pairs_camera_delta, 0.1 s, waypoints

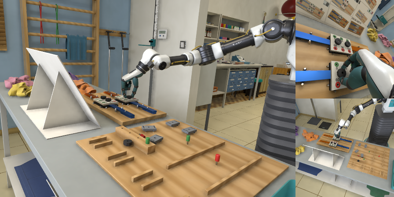R -96 -16 1095, -7 97 24, -98 -3 -17, 9, tips 10 29 124, 19 63 126, 7 44 69, -10 42 62, -22 41 56. Base. Camera 315, 7 -97 -24

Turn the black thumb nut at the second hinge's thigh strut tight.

position x=+1 y=-1 z=-1 rotation rx=+0.0 ry=+0.1 rz=-0.3 grip=-9 thumb thumb_x=+8 thumb_y=+13 thumb_z=-3 index index_x=-2 index_y=-12 index_z=-4 middle middle_x=+0 middle_y=+0 middle_z=-1 ring ring_x=+0 ring_y=+0 ring_z=+0 little little_x=+1 little_y=+0 little_z=-1 | base forward=+0 left=+0 turn_left=+0.0
